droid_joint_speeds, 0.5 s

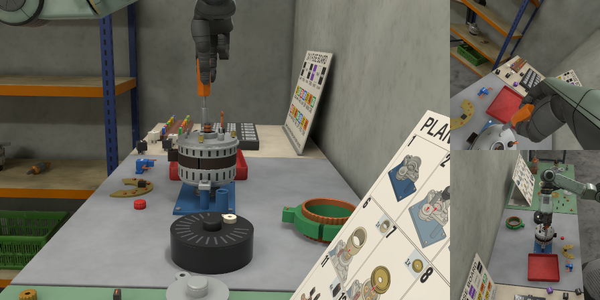R joints 26 29 84 39 -106 -75, 621 -130 256, 0 0 -100, 47 88 0, 22, tips 20 35 149, 31 79 150, 8 74 149, -13 51 68. Torso joints 817. Base. Camera 238 -950 323, 45 86 -25, 89 -46 2

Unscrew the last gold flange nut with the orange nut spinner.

[0.00, 0.01, -0.02, 0.00, 0.00, -0.03, 0.71, 0.001, -0.011, 0.000, 0.001, 0.013, 0.000, 0.000, 0.013, 0.001, 0.000, -0.005, 0.011, 0.000, 0.000, 0.000, 0.000]
